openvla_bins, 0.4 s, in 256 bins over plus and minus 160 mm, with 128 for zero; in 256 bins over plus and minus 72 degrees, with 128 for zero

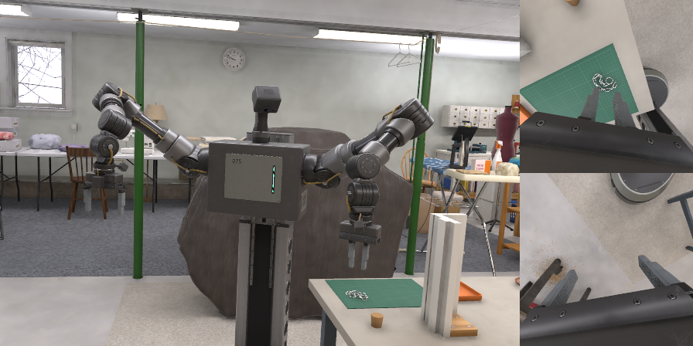R -507 119 1515, -4 99 13, 97 8 -25, 110. L 286 267 1357, -4 99 13, -88 -10 47, 26. Camera 534, 4 -99 -13

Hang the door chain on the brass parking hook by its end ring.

128 128 128 128 128 128 255 125 141 135 126 160 132 59
